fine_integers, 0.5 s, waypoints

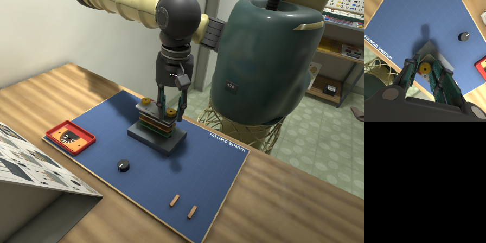R 593 41 938, 0 0 -100, 66 -75 0, 33. Camera 927 346 1291, -59 -47 -65, -68 73 10
59276,4060,93814,-29370,-11088,-32,3270

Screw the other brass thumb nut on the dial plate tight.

59196,3978,93758,-28870,-12336,-46,0
